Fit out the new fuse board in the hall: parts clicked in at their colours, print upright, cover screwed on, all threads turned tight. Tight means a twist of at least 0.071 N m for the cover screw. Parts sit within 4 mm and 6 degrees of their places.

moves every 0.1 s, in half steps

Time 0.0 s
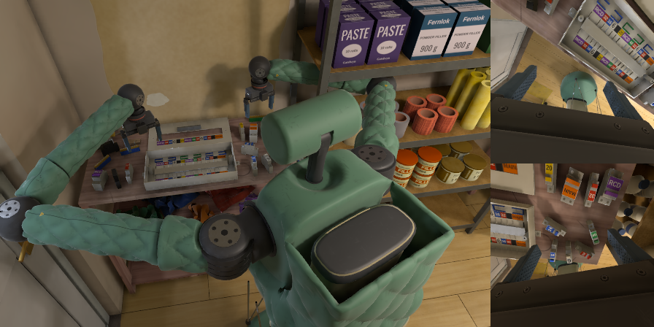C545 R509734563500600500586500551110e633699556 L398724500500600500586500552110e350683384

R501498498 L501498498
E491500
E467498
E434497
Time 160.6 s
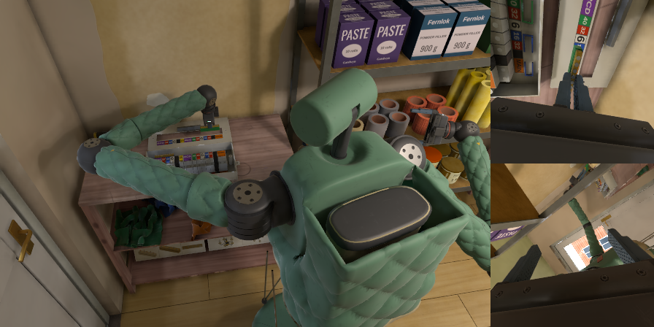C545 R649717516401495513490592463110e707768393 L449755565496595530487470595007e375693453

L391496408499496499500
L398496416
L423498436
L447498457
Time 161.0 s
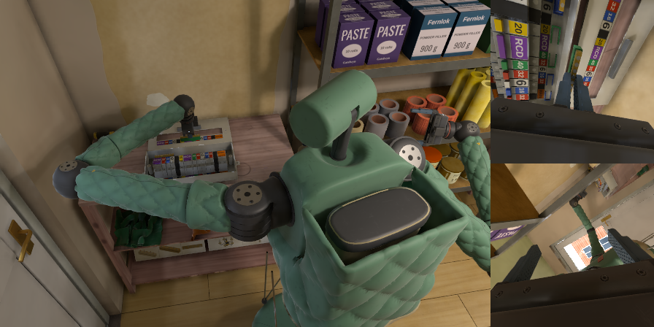C545 R649717516401495513490592463110e708769393 L430755549496596529486471594007e366693428

L478498480e493492476
Le499496496
L501496499
hold
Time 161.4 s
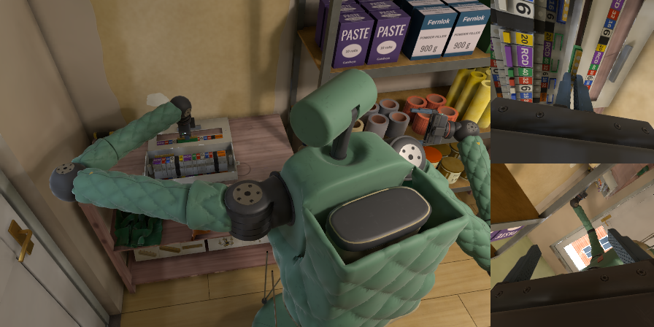C545 R649717516401495513490592463110e708768393 L428755548496596529486471595007e365692424

hold
hold
L503496494487500493500
L504498490473500484500
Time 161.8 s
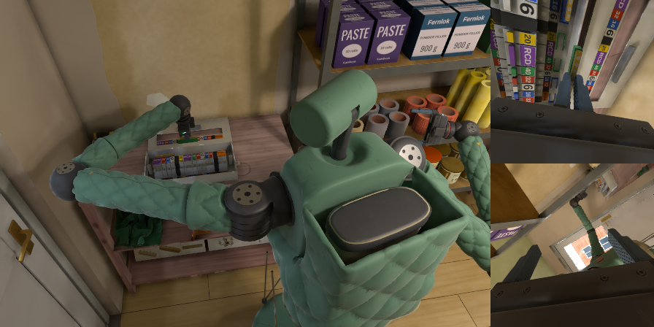C545 R649717516401495513490592463110e708768393 L429755547500597523485477596007e365692425

L507498490466500480500
L507502490468500481500
L504514493485502487500e504506516
L501530496506502494500e499512493
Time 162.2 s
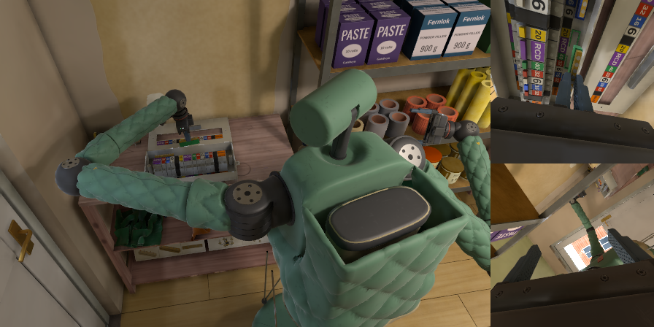C545 R649717516401495513490592463110e708768393 L430758546511599507484495599007e367693430

L499548493517500497500e493522473
L499558493518500499500
L499562493514500500500
L500554497508500500500
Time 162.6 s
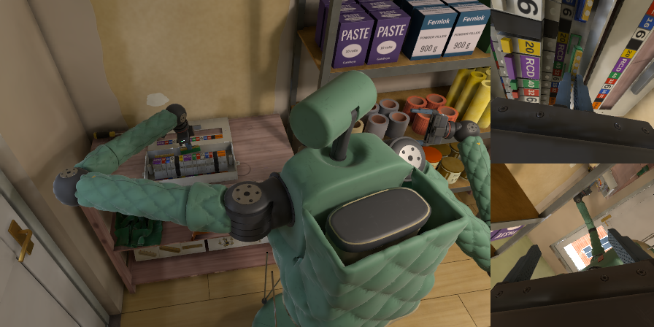C545 R649717516401495513490592463110e708769393 L430770545511598518484484597007e366698425

L501540499
L501522499
L497508494
L492508491
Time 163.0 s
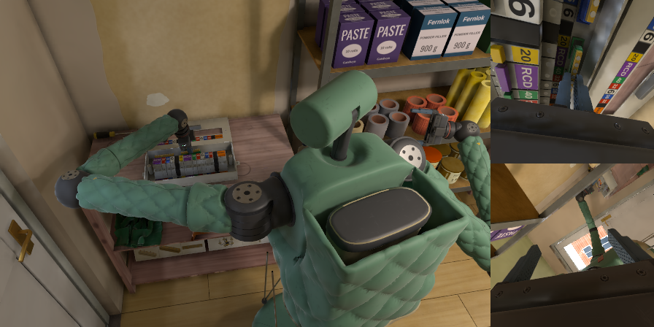C545 R649717516401495513490592463110e708769393 L430774545511598519484483597007e366700425

L492508494492498500500
L494508500483498500500
L499504504480500500500
L500502503482500501500e510490538
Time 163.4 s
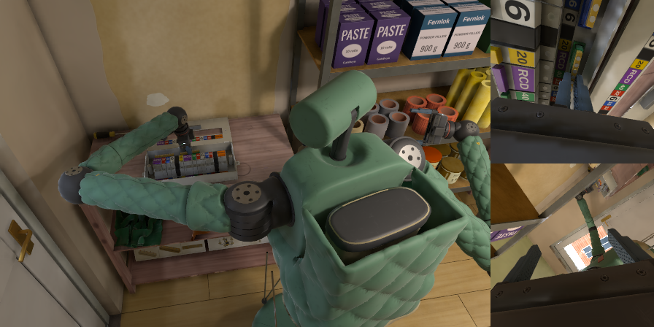C545 R649717516401495513490592463110e708769393 L429775545511599508483494598007e367701429

L501508501
L503516500496500501500
L501522499
L503526497
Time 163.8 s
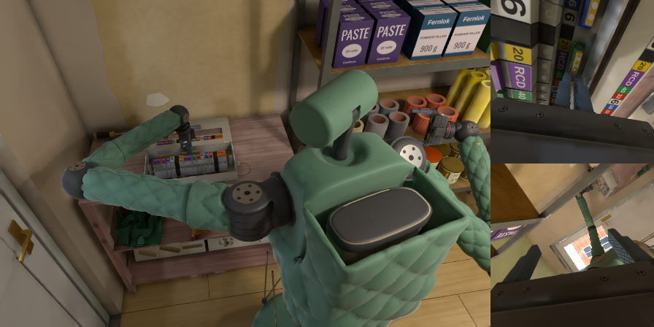C545 R649717516401495513490592463110e708768393 L429776546509600504483497599007e368699433

L501526499
hold
hold
hold
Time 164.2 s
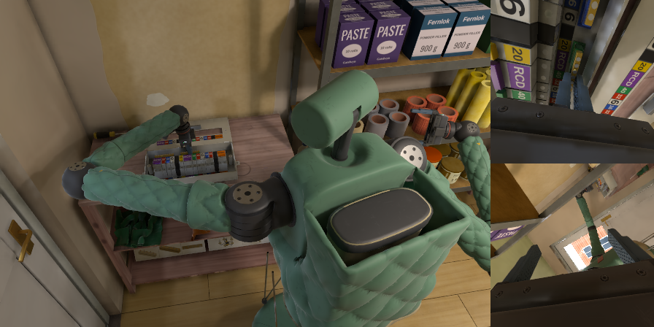C545 R649717516401495513490592463110e708768393 L429776546509599504483498599007e368700433

L501528499
L501530499
L501534499
L501536499
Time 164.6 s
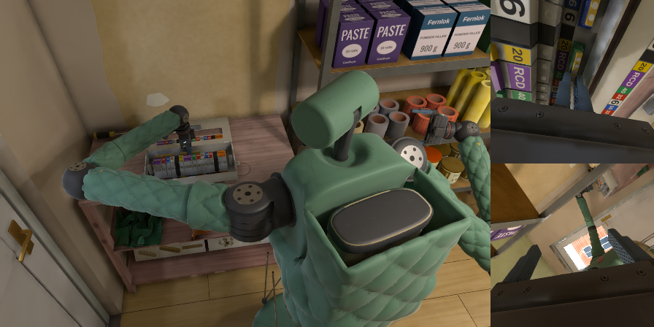C545 R649717516401495513490592463110e708768394 L429776546509599504483497599007e368700433

hold
hold
L501518499
L501502499501500499510
L501498499501500499509
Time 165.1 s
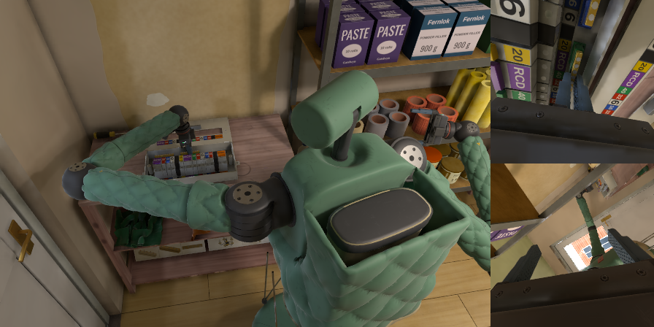C545 R649717516401495513490592463110e708769394 L429776546510599504483498599007e368700433

hold
hold
L501492496
L501476496
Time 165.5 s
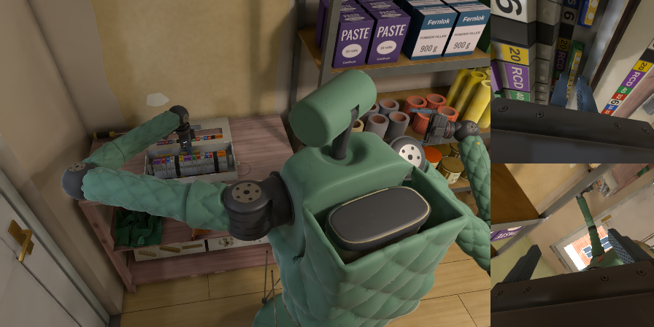C545 R649717516401495513490592463110e708769393 L429777546510599504483497599016e368700432

L500460497500502500500
L494436497500504500500e499470501
L484422496499508501511
L456434493500526503500
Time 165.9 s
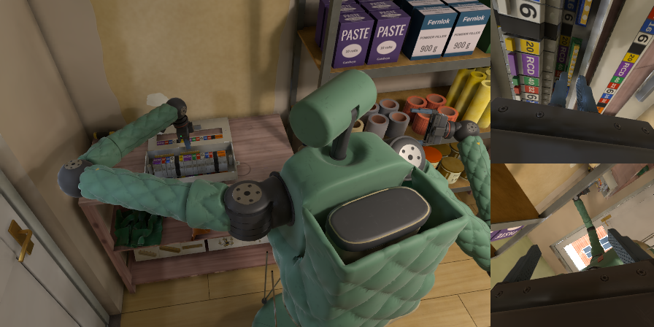C545 R649717516401495513490592463110e708769393 L428765546510599504486497599016e367695431

L427462488499548504500
L397486483499566504500
L379494482500576503500e490494462
L367500479500582503500e492494463
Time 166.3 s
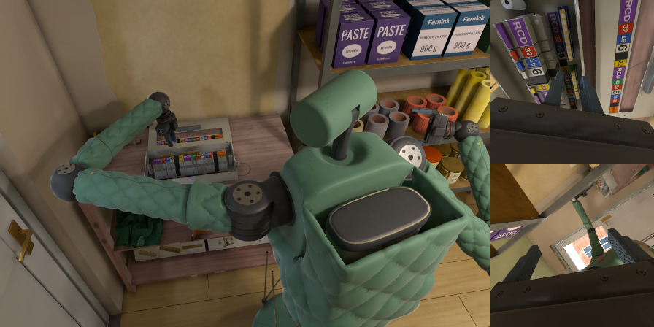C545 R649717516401495513490592463110e708768393 L408760543508600500530498595027e365693423

L373498482500582503500e495496474
L367498482501586504500e495496474
L367498482501586504500e496498479
L362498482503588503500e496498479
